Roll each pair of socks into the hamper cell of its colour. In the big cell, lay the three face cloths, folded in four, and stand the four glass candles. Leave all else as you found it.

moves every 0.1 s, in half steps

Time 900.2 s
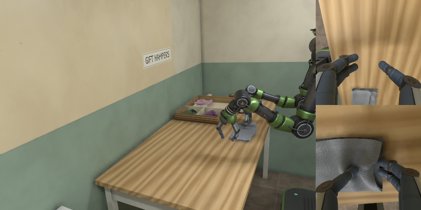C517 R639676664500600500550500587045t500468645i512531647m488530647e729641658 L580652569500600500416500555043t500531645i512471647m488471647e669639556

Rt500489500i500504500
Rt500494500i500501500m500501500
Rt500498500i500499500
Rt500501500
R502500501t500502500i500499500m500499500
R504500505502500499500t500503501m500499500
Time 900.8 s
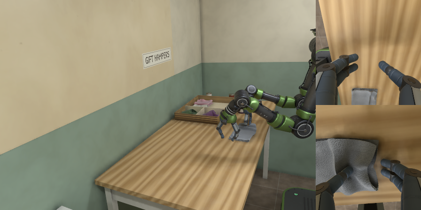C517 R639676664500600499550501587058t500459645i512534646m488534646e729641658 L580652569500600500416500555043t500531645i512471647m488471647e669639556

R506500507t500504501
R507500509t500505501
R507500509502500499500t500505500
R507500509t500505500
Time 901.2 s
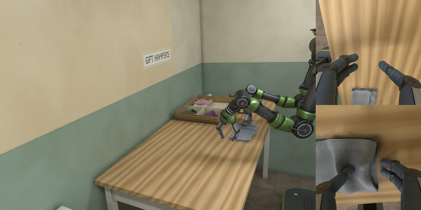C517 R639676665500600500550500587053t500463646i512533646m488533646e729641658 L580652569500600500416500555043t500531645i512471647m488471647e669639556

R507500509t500504500
R507500509502500499500t500504500
R507500509
R507500509
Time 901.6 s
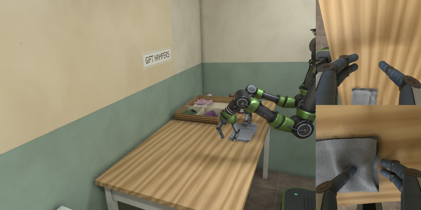C517 R640676666500600501550499587050t500467646i512533646m488533646e729641658 L580652569500600500416500555043t500531645i512471647m488471647e669639556

R507500509501500498500
R507500509
R507500509504500499500t500501500
R507500509
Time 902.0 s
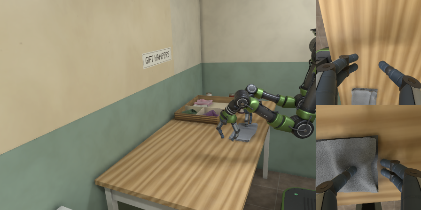C517 R641676667501600501550498587049t500467646i512533646m488533646e729641658 L580652569500600500416500555043t500531645i512471647m488471647e669639556

R507500509
R507500509502500499500t500500499
R507500509
R506500507
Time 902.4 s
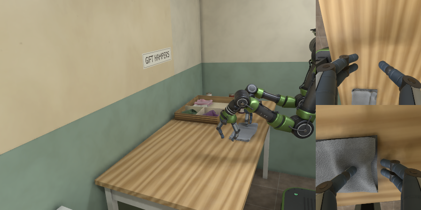C517 R641676668501600502550497587050t500466645i512533646m488533646e730641658 L580652569500600500416500555043t500531645i512471647m488471647e669639556

R504500505
R503500503
Rt500500501
hold
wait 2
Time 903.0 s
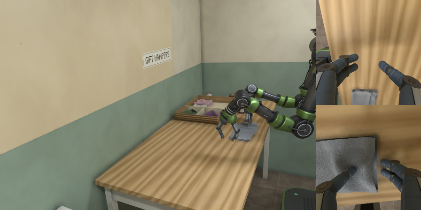C517 R642676669501600502550497587050t500466646i512533646m488533646e730641659 L580652569500600500416500555043t500531645i512471647m488471647e669639556

R502502501496500501500
R502502501495500504500
R502504501491500505500
R503504503489500505500
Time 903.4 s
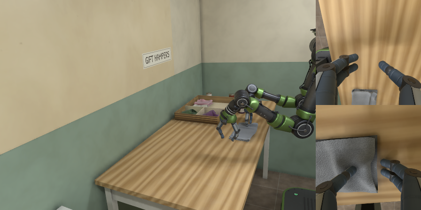C517 R642676669500600499550501587050t500466646i512533646m488533646e730641659 L580652569500600500416500555043t500531645i512471647m488471647e669639556

R503504503490500507500
R502504501491500507500
R502502501493500504500
R502502501
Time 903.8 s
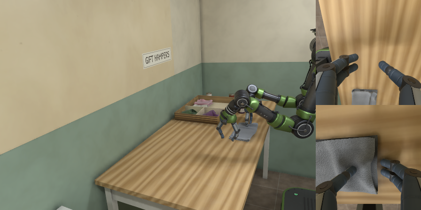C517 R642677669497600494550507587050t500466646i512533646m488533646e732642659 L580652569500600500416500555043t500531645i512471647m488471647e669639556

hold
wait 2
R501500498498500501500t500505499i500495500m500495500
R499500496t500505500
R498502494t500505500m500495500
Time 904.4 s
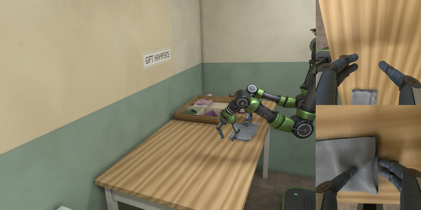C517 R642677669496600493550508586045t500469645i512530646m488530646e732642659 L580652569500600500416500555043t500531645i512471647m488471647e669639556

R498500492499500502500t500505500i500495500m500495500
R498500492t500505500m500495500
R498500492499500502500t500505500i500496500m500495500
R498500492496500501500t500505500i500496500m500495500
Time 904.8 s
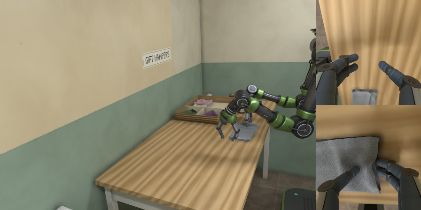C517 R641677668495600492549509586034t500474646i512526646m488525646e732642659 L580652569500600500416500555043t500531645i512471647m488471647e669639556

R498500492t500505500i500496500m500495500
R498500492496500501500t500505500i500496500m500495500
R498500494497500503500t500505500i500496500m500495500
R498500494497500503500t500505500i500496500m500495500
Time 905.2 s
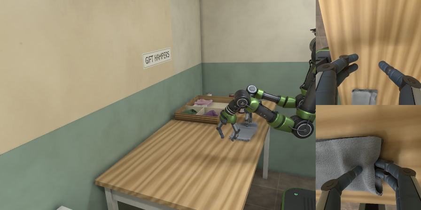C517 R640677667495599490549512586024t500479645i512521646m488520647e732642659 L580652569500600500416500555043t500531645i512471647m488471647e669639556

R498500494495500504500t500505500i500496500m500495500
R498500492495500504500t500505500i500496500m500495500
R498500492493500504500t500505500i500496500m500495500
R498500494493500504500t500505500i500495500m500495500
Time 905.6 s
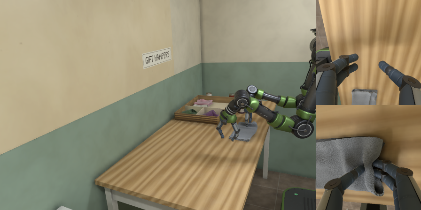C517 R640677666493599487549515586015t500484646i512518647m488515647e732642659 L580652569500600500416500555043t500531645i512471647m488471647e669639556

R498500494491500505500t500505500i500495500m500494500
Rt500506500i500495500m500494500
Rt500506499i500495500m500493499
Rt500502499i500494500m500492499
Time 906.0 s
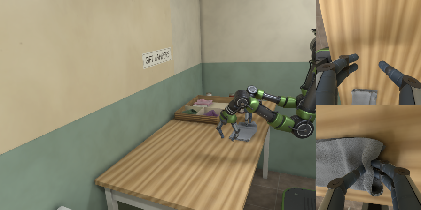C517 R639677665491598483549519585009t500487647i512514647m488512648e732642659 L580652569500600500416500555043t500531645i512471647m488471647e669639556

Rm500496499
Ri500493499
Ri500493499
Rt500503499i500493499
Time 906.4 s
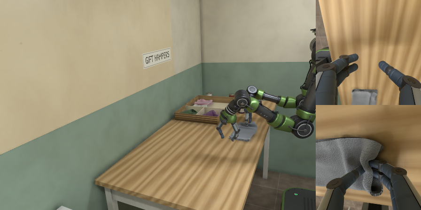C517 R639677665491598483549519585008t500485647i512510648m488511648e732642659 L580652569500600500416500555043t500531645i512471647m488471647e669639556

Ri500493499
Ri500497499m500496499
Rt500510496i500493496m500491496
Rt500516493i500488494m500487494
Rt500520491i500485493m500484493
hold
Rt500518492
hold
R502492499
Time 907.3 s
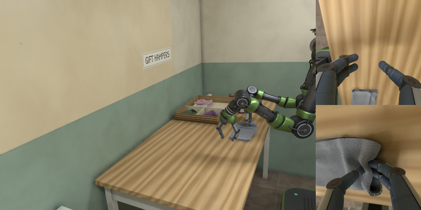C517 R639677665491598483549519585005t500487646i512508647m488510647e732642659 L580652569500600500416500555043t500531645i512471647m488471647e669639556

R501484498
R498470494504500499500
R495460489508500498500
R491454482511500495500
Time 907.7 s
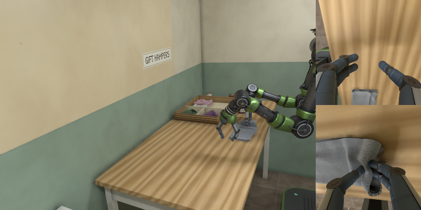C517 R639672664492599485549517586005t500487646i512508647m488509647e731642659 L580652569500600500416500555043t500531645i512471647m488471647e669639556

R490452478512500492500
R487452477514500492500
R487452475514500492500
R486456471518500491500
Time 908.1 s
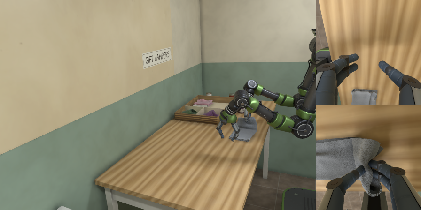C517 R636665660496600493550508587005t500487646i512508647m488510647e727641659 L580652569500600500416500555043t500531645i512471647m488471647e669639556

R485460469521500488500
R482462466525500487500
R481464462527500484500
R478468460527500484500
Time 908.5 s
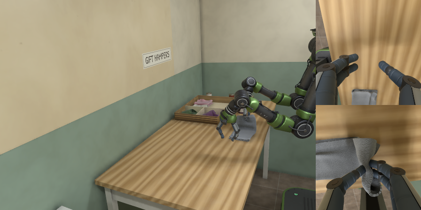C517 R633659655504600507549492587005t500487645i512508647m488510648e719639657 L580652569500600500416500555043t500531645i512471647m488471647e669639556

R478470460527500486500
R482474466523500487500
R488478472518500491500
R493486483513500494500
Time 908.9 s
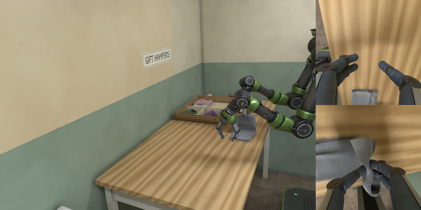C517 R630656650511598519548478585004t500488645i512509647m488510648e711636654 L580652569500600500416500555043t500531645i512471647m488471647e669639556

hold
R501496498
hold
hold
R498498494503500497500
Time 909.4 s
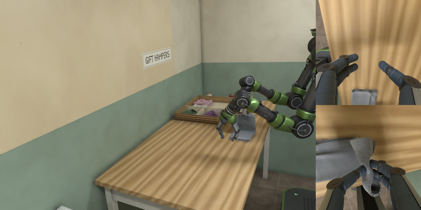C517 R630655649512597521548476584004t500488645i512509647m488511648e710635653 L580652569500600500416500555043t500531645i512471647m488471647e670639556

R494498487509500493500
R490498478516500491500
R486498471521500488500
R482498466525500487500
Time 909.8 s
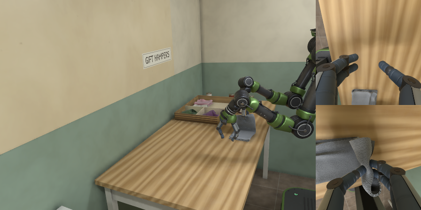C517 R628655647516595528547468582004t500488645i512509648m488511648e706633650 L580652569500600500416500555043t500531645i512471647m488471647e670639556

R481496462527500486500
R481498462527500486500
R481500462527500486500
R481504462525500487500
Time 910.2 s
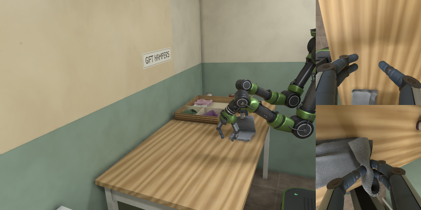C517 R625655641524588541544452576004t500489645i512509648m488511648e699629645 L580652569500600500416500555043t500531645i512471647m488471647e669639556

R480510460523500487500
R480514458521500488500
R478518458520500490500
R478520458518500491500
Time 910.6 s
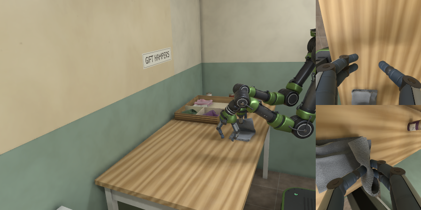C517 R621657635530580552540440569004t500489644i512509648m488511648e693624639 L580652569500600500416500555043t500531645i512471647m488471647e670639556

R480522460516500491500
R481524462509500495500
R481524462502500499500
R481526464497500503500
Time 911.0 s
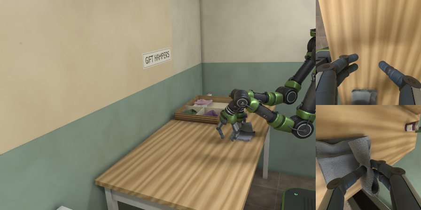C517 R618661628533575557537434565004t500489644i512509648m488511648e688619634 L580652569500600500416500555043t500531645i512471647m488471647e670639556

R484528465495500504500
R485530467491500507500
R488532470490500507500
R489528476490500507500
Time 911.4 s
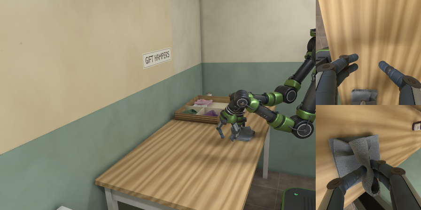C517 R615666623531578554539437567004t500489644i512509648m488511648e686617632 L580652569500600500416500555043t500531645i512471647m488471647e670639556

R493522481491500505500
R497514488493500504500
hold
R501502498
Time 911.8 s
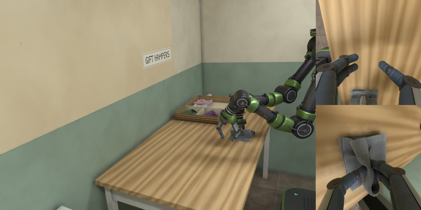C517 R614669620530581551540441570004t500489644i512509648m488511648e686617632 L580652569500600500416500555043t500531645i512471647m488471647e670639556

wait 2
Ri500486493
Rt500507497i500494496m500492495
Rt500491500i500510499m500507498
Rt500481501i500519499m500518498
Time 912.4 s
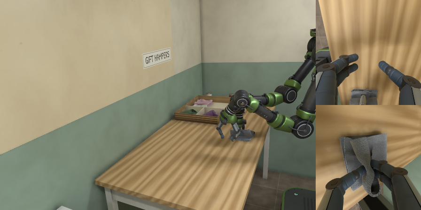C517 R613669620529581551541441570011t500485644i512513647m488514647e686617632 L580652569500600500416500555043t500531645i512471647m488471647e670639556

Rt500479501i500521499m500519499
Ri500515500
Rt500494500i500507500m500506500
Rt500499500i500502500
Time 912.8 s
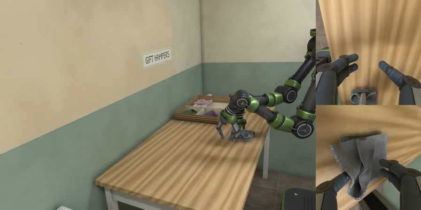C517 R613669620529581551541441570046t500468645i512531646m488531647e686617632 L580652569500600500416500555043t500531645i512471647m488471647e670639556

hold
hold
R502498501498500501500
R502498499489500505500
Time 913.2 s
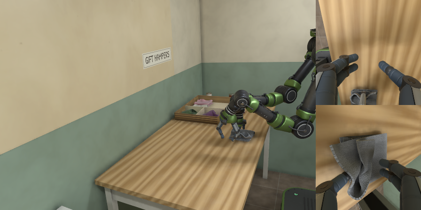C517 R613669620529581550541442570046t500468645i512531646m488531647e686617632 L580652569500600500416500555043t500531645i512471647m488471647e670639556

R502498499480500512500
R502498499471500516500
R501496498468500519500
R498496494466500520500
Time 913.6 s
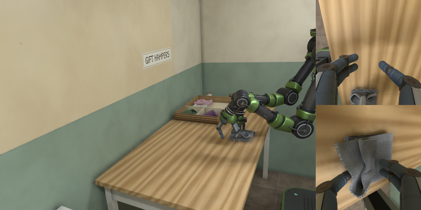C517 R613669619522590538545457578046t500468645i512531646m488531647e691621636 L580652569500600500416500555043t500531645i512471647m488471647e670639556

R495496489466500520500
R494496487466500518500
R494496485466500518500
R494496487466500520500
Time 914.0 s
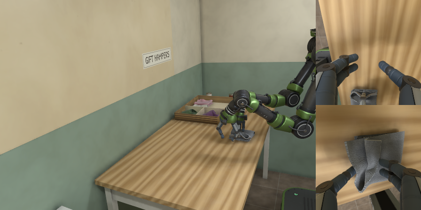C517 R611669617512597520549477584046t500468645i512531646m488531647e696626640 L580652569500600500416500555043t500531645i512471647m488471647e670639556

R494496487468500519500
R494496485473500516500
R493496483480500512500
R493500481
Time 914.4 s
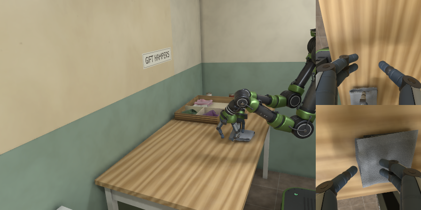C517 R610668614503600506550493586046t500468645i512531646m488531647e700629643 L580652569500600500416500555043t500531645i512471647m488471647e670639556

R493502481
R491502482496500501500
R491500482
hold
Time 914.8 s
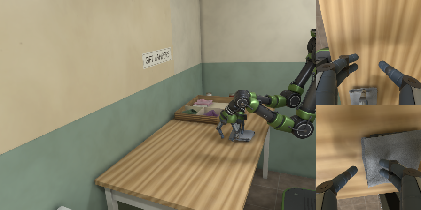C517 R608669611503600504550495587046t500468645i512531646m488531647e699628642 L580652569500600500416500555043t500531645i512471647m488471647e670639556

hold
hold
R502498499
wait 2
R502488501t500501500i500499500m500499500
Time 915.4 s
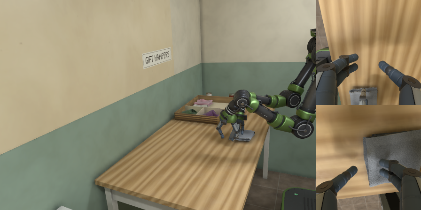C517 R608669610503600504550495587046t500468645i512531646m488531647e698628642 L580652569500600500416500555043t500531645i512471647m488471647e670639556

R506476507t500507499i500495499m500495499
R514466519497500503500t500502500i500499500m500499500
R522464533491500507500t500507498i500494499m500494499
R530468548486500508500t500500501i500499501m500499501
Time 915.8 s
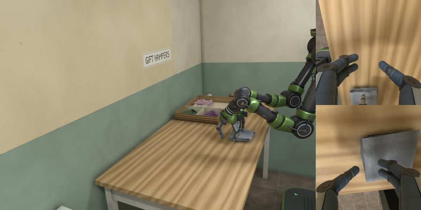C517 R609664613501600502550498587036t500474644i512527646m488527646e700629643 L580652569500600500416500555043t500531645i512471647m488471647e670639556

R535474557482500509500t500504500i500497500m500497500
R538482562480500510500t500498501i500501501m500501501
R539488564480500512500m500501500
R539496564480500512500m500501500
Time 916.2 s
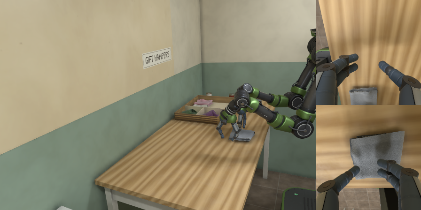C517 R615661622495599491550511586037t500473645i512527647m488527647e708634649 L580652569500600500416500555043t500531645i512471647m488471647e670639556

R539502564480500512500
R538506562480500512500
R536508561482500509500
R532510553484500509500
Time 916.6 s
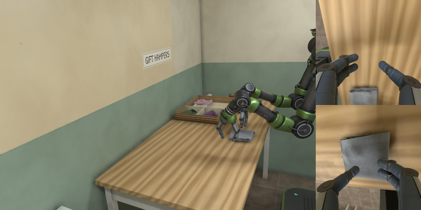C517 R620663632489597480549523584038t500472645i512527647m488527647e717638654 L580652569500600500416500555043t500531645i512471647m488471647e669639556

R526508542488500508500
R518504528
hold
hold
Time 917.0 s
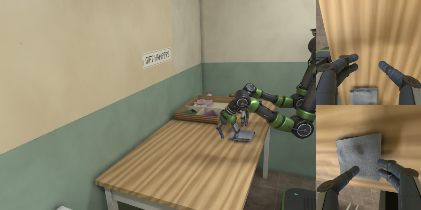C517 R623663636486596476548528583038t500472645i512527647m488527647e722639656 L580652569500600500416500555043t500531645i512471647m488471647e669639556

hold
hold
R504506501t500499500
R507512502
R510522506500502500500
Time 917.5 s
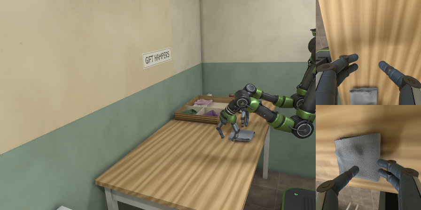C517 R623665637486596476548528583038t500471645i512527647m488527647e722640656 L580652569500600500416500555043t500531645i512471647m488471647e669639556

R511528509
R513534509
R513534509502502499500
R510536507
